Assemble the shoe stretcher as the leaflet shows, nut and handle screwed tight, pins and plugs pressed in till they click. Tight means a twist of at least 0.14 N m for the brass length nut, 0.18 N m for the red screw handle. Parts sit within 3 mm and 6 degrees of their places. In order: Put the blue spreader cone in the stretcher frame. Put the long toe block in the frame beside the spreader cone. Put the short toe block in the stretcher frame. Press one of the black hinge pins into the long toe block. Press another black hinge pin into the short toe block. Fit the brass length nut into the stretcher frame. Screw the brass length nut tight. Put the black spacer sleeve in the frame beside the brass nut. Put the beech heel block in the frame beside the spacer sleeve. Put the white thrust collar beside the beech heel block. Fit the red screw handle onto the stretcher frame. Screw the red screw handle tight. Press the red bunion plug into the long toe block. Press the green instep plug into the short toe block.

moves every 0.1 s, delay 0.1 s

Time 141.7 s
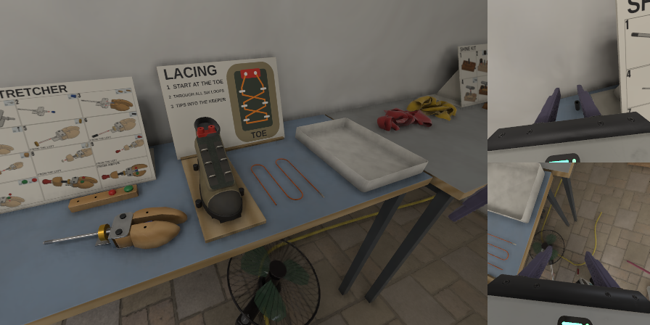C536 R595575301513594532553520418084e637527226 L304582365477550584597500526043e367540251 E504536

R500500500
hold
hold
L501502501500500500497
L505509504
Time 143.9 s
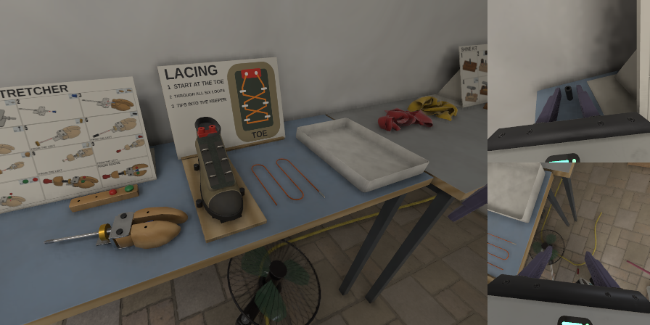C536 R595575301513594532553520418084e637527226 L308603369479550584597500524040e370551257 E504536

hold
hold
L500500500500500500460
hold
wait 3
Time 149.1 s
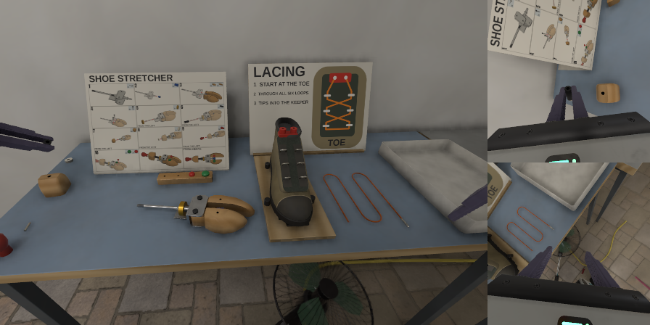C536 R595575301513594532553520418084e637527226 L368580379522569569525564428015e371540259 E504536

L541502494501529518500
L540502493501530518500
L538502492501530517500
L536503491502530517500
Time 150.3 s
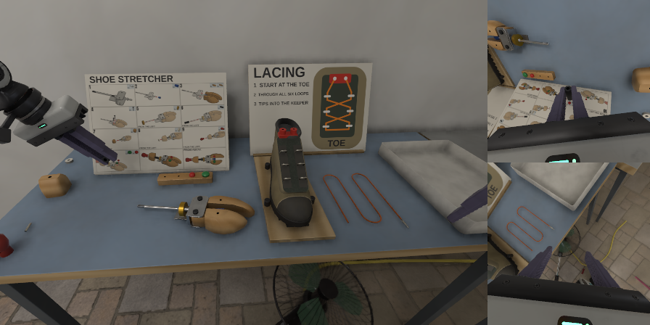C536 R595575301513594532553520418084e637527226 L414584366534588532407537496015e378538272 E504536

L522502484502532513500
L520501484502532512500
L517502485502533512500
L515502485501533511500
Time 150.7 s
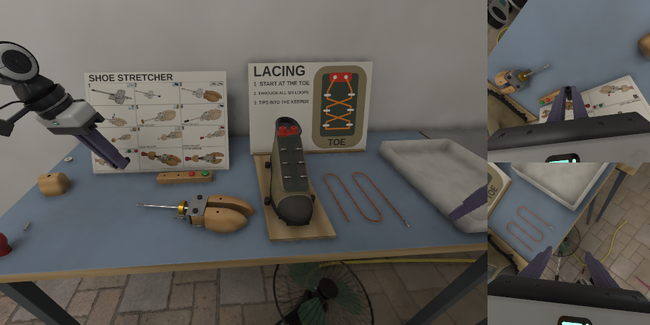C536 R595574301513594532553520418084e637527226 L424584359529594520412518544015e381534275 E504536

L515501484501533511500
L514501483502533511500e507493507
L511501484501533510500e508493508
L509500485499533510500e510494509
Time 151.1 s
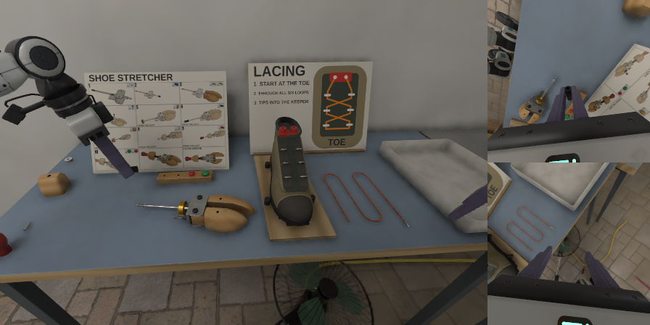C536 R595574301513594532553520418084e637527226 L430585352520598510443503582015e385533279 E504536

L508500485498532510500e511495510
L507500486499531510500e509494507
L505503488499527508500
L503506491499520506500
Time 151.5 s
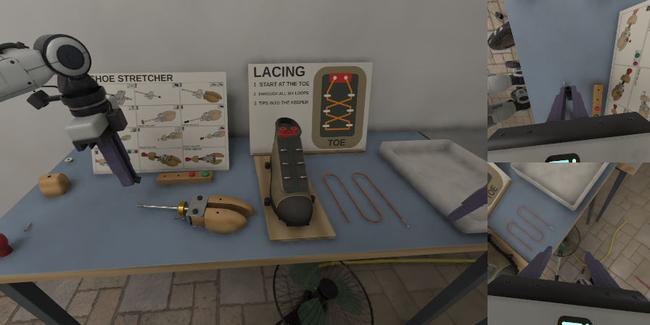C536 R595575301513594532553520418084e637527226 L434585346507600502489499599015e389531283 E504536

L502512496499510503500
L501517498
L501513499500501499500
hold
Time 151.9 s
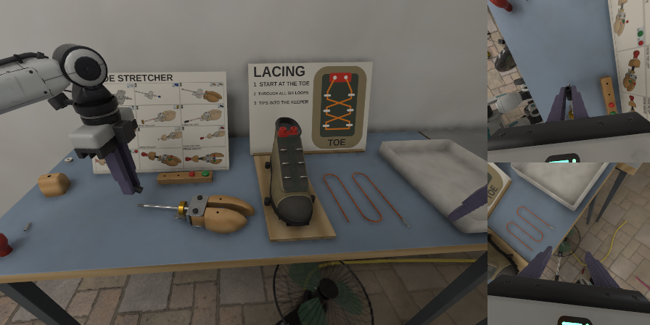C536 R595574301513594532553520418084e637527226 L435590343502600499508500600015e390532284 E504536

hold
hold
hold
L486504501500499500500
L474509501
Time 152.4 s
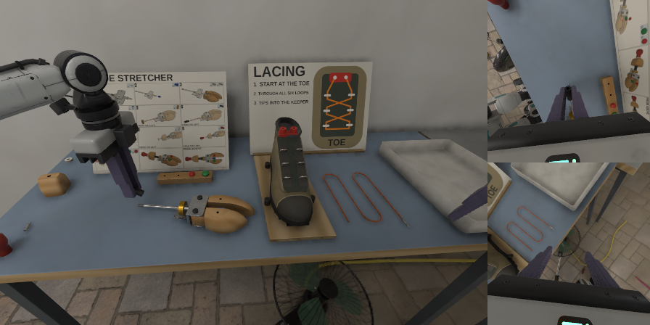C536 R595574301513594532553520418084e637527226 L435591343502600500508500600015e389532283 E504536

L479517501
L492522501
L500519500500500501500
L502512500
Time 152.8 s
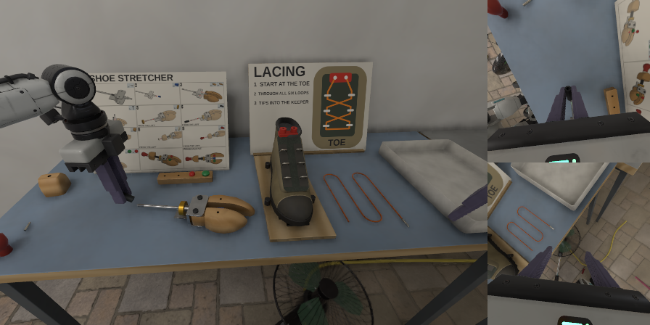C536 R595574301513594532553520418084e637527226 L428597344503600500508500600015e386536281 E504536

L504506499
L505502499
L505500500
L504500500
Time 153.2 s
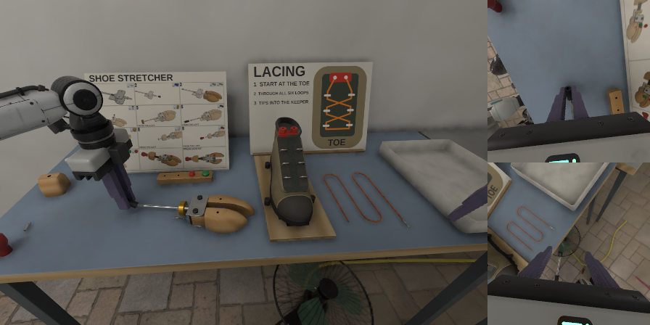C536 R595574301513594532553520418084e637527226 L429601343502600500507500600015e386537281 E504536

L503500500
L503501500500500499500
L502502500500500497500
L501502500500500494500
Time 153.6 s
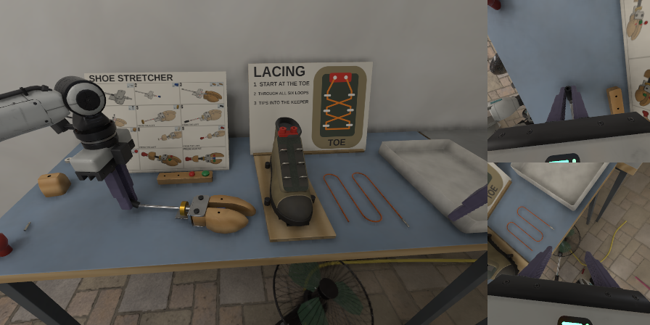C536 R595574301513594532553520418084e637527226 L430601343502600500508500600015e386537281 E504536

L500503500499500489500
L500504500499500485500
L501504500499500484500e490505489
L501503500499500485500
